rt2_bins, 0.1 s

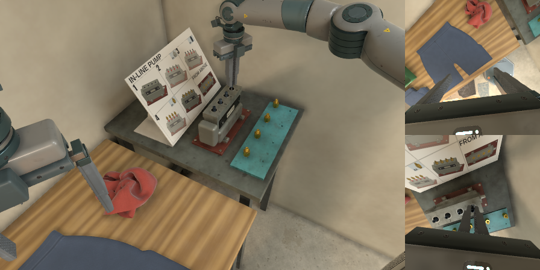R 818 -149 179, 0 0 -100, 4 -100 0, 10. L 411 437 394, 0 0 -100, 0 -100 0, 128. Base. Camera 150 325 752, 62 -31 -72, -50 -87 -5

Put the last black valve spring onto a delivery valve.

0 128 128 128 128 128 128 255 128 128 128 128 128 128 0 128 128 128
